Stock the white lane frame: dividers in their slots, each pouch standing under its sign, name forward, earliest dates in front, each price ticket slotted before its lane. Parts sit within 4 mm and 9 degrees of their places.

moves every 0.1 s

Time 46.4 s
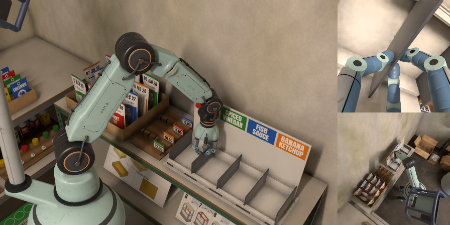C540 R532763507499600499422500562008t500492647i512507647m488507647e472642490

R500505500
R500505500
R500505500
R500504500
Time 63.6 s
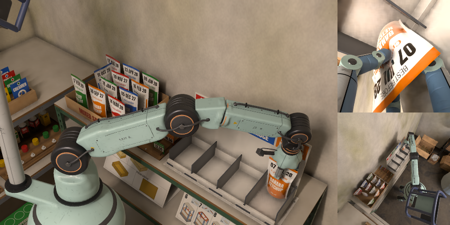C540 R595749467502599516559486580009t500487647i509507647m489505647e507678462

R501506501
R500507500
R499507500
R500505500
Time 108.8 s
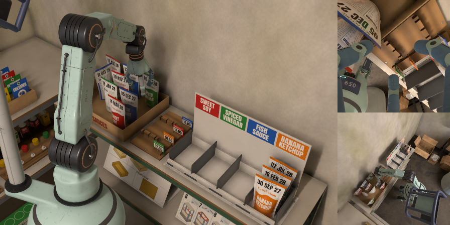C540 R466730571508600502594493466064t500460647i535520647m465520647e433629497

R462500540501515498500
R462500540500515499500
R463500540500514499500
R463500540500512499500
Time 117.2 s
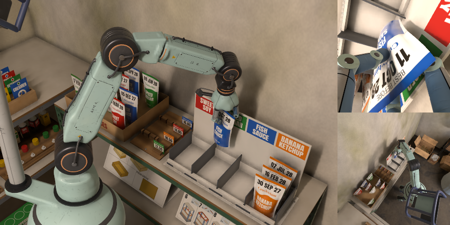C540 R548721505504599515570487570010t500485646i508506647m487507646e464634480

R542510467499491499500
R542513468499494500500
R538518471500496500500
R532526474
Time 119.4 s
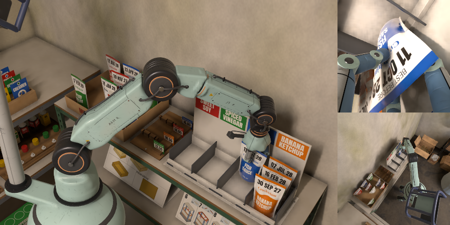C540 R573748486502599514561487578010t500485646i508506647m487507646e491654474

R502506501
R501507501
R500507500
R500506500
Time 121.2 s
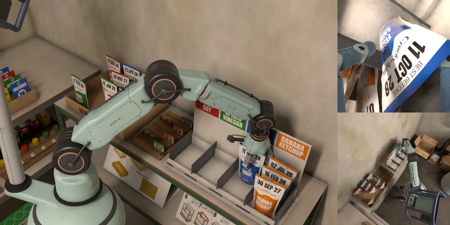C540 R573753486502599515561487579058t500462647i531518647m469518647e493656474

Rt500496500
Ri502501500
R500499500
R500492500
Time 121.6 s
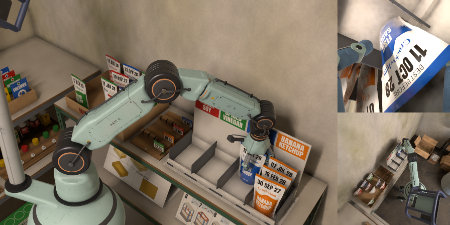C540 R573752486502599515561487579064t500460647i535520647m466520647e493656474

R500483500
R500472500
R499465501
R494466503
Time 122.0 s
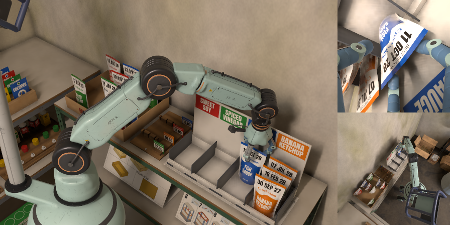C540 R573740486502599515561487578064t500460647i535520647m466520647e490652474

R485473506
R471481512
R459489518
R453495521
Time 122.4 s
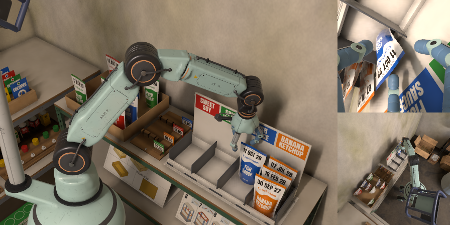C540 R559732493503599515561487579064t500460647i535520647m466520647e478642476

R450498521499500500500
R450498521
R450498522499499501500
R451499524
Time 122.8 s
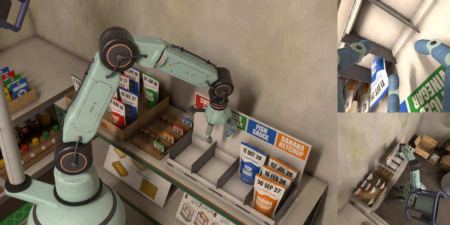C540 R537732502503599513560488579064t500460647i535520647m466520647e461632479

R453499527498500501500
R457499532498500501500
R460499537
R463499540499500501500
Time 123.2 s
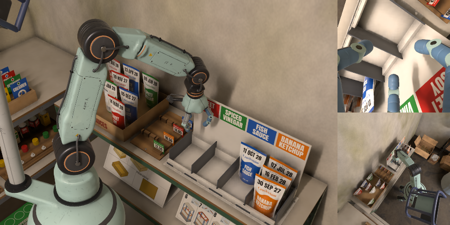C540 R519732517503599511560490579064t500460647i535520647m466520647e448627482

R466498542498500501500
R469499544
R470499545499499501500
R470499546
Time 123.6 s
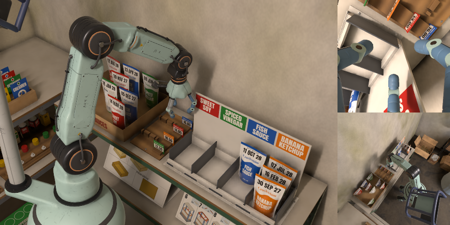C540 R505731537502600508560492580064t500460647i535520647m466520647e443627486

R471499546499499501500
R472499546
R472499547499500501500
R471499547
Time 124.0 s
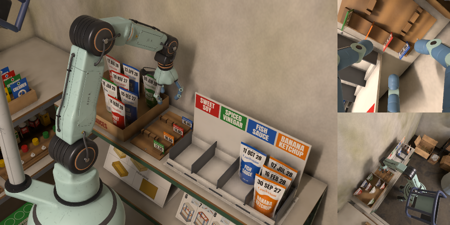C540 R493730557501600506560495580064t500460647i535520647m466520647e442629493

R471500546499500500500
R472499547
R472499546499499501500
R472500546
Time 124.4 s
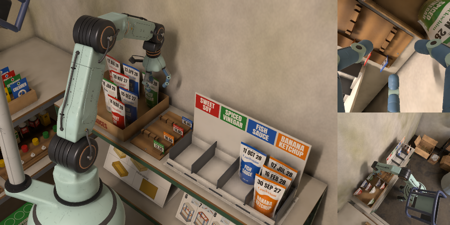C540 R480730578501600504559496581064t500460647i535520647m466520647e442633504

R472500546499500501500
R471499546499500500500
R471499546
R472500546500500500500
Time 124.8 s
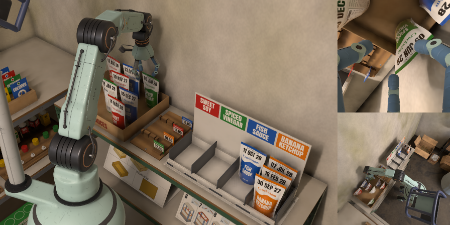C540 R468730598501600502559498581064t500460647i535520647m466520647e440641517

R472500546500500501500
R472500546500499501500
R473500544
R477503537500500500500
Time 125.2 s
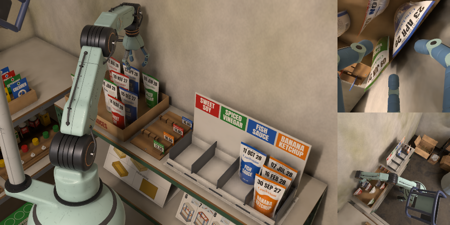C540 R456730618501600501559499581064t500460647i535520647m466520647e437655532

R483506528
R491510515
R497513505
R500508501
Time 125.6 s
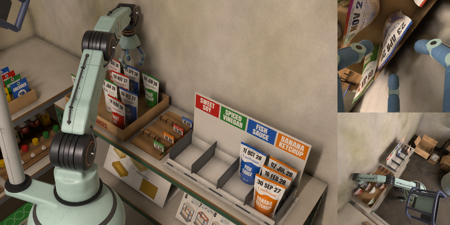C540 R452734624501600501559499581064t500460647i535520647m466520647e436663538

R500503500
hold
hold
R500505500501501500500t500505500i495497500m505497500
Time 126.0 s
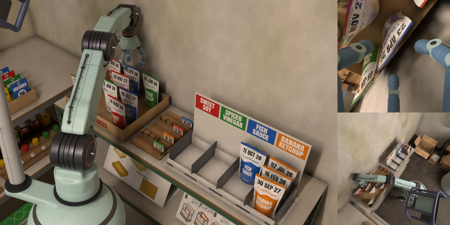C540 R452734624501600501559499581064t500460647i535520647m466520647e436663538

R500511500
R500520500501501500500t500505500i495497500m505497500
R500527500501501500500t500505500i495497500m505497500
R500530501501501500500t500505500i495497500m505497500
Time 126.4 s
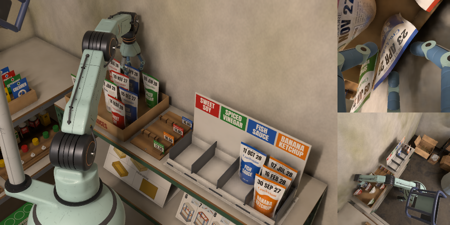C540 R452744624501600503560497580049t500467647i528516647m472516647e436664538

R500530500t500505500i495497500m505497500
R500523500t500505500i495497500m505497500
R500514500t500505500i495497500m505497500
R500507500t500505500i495497500m505497500
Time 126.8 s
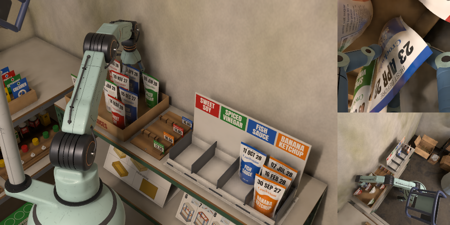C540 R452753624501600503560497580036t500473647i523513647m478513647e436666540

Rt500505500i495497500m505497500
Rt500505500i495497500m505497500
Rt500505500i495497500m506497500
Rt500506499i494497499m506497499
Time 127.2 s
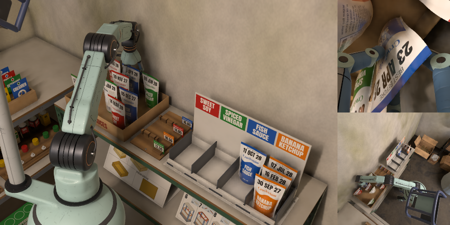C540 R452753624501600503560497580027t500478647i519511648m482510648e436666540

Rt500506500i494496499m507496499
Rt500506500i493496499m507496499
Rt500507499m507496499
Rt500508499i493496499m508495499
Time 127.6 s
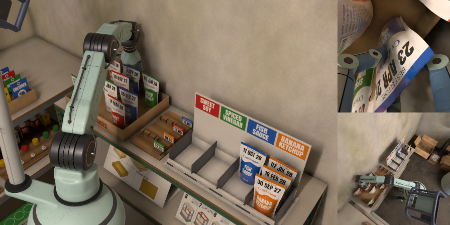C540 R452753624501600503560497580020t500482648i516509648m485509649e436666540

Rt500503498i492495498m504497498
Rt500506497i493496496m508495496
Rt500510496i488493494m512493494
Rm512493494
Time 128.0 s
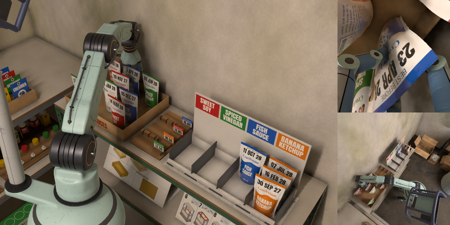C540 R452753624501600503560497580011t500484647i511507647m490507647e436666540

hold
Ri493495496
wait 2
R500492500
R500482500
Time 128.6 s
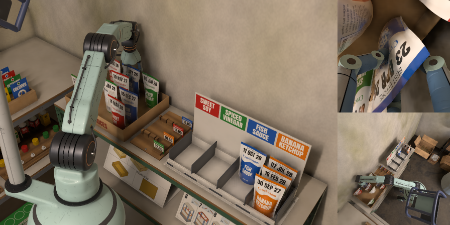C540 R452752624501600503560497580009t500486647i510507647m491506647e436666540

R500469500
R500457500
R500448500
R500445500
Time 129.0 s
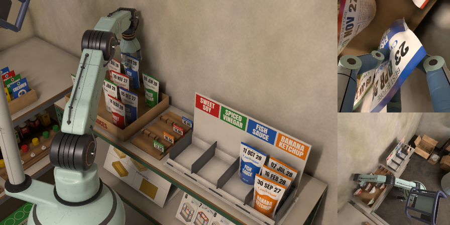C540 R452735624501600503561497580009t500486647i510507647m491506647e436662537

R501445499
R503446496
R506449491
R510454484
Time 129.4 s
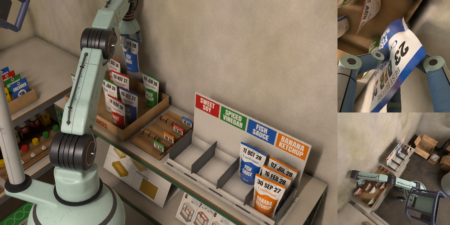C540 R454711622501600503561497579009t500486647i510507647m491506647e436659535

R515462476
R519471469
R524481462
R527489457
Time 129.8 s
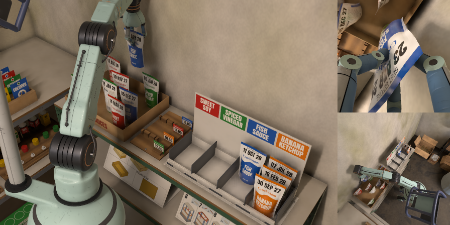C540 R462699609501600503561497579009t500486647i511507647m491506647e438647524

R528496455
R528502454
R528507454
R529508453
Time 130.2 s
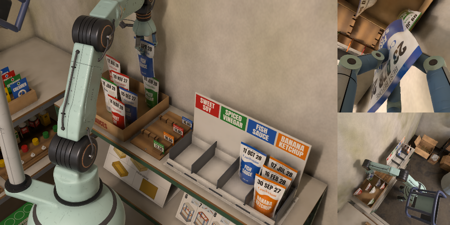C540 R474699589501600504561497580009t500486647i511507647m491506647e439635507

R529508454
R529508454
R528509454499501500500
R528509454
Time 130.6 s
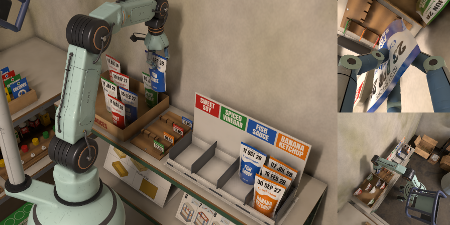C540 R486704568500600503561497579009t500486647i511507647m491506647e439629495

R529509454
R529508454
R528508454
R528509455
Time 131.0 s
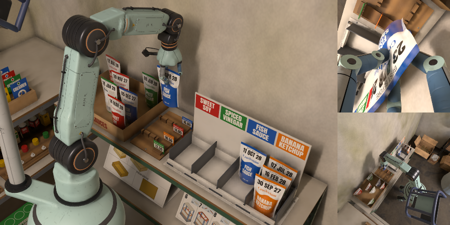C540 R499708548500600503561497579009t500486647i511507647m491506647e438626486

R529509455500501499500
R530509454
R530509454
R530509456
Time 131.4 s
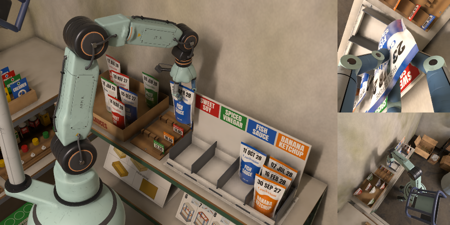C540 R511712527501600504562497579009t500486647i511507647m491506647e440625482

R531509457
R533509458
R535509459
R537510460499501500500
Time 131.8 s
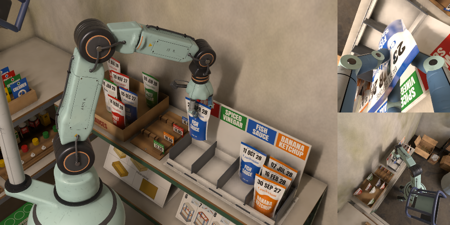C540 R525716509501600504562497579009t500486647i511507647m491506647e447627480

R540510463
R542509466
R543509467
R543510468
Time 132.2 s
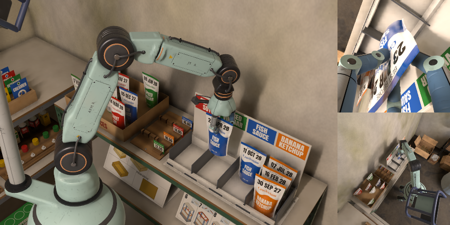C540 R543721493500600503562498578009t500486647i510507647m491506647e462632478

R543512468
R541515469
R535523474
R526532481
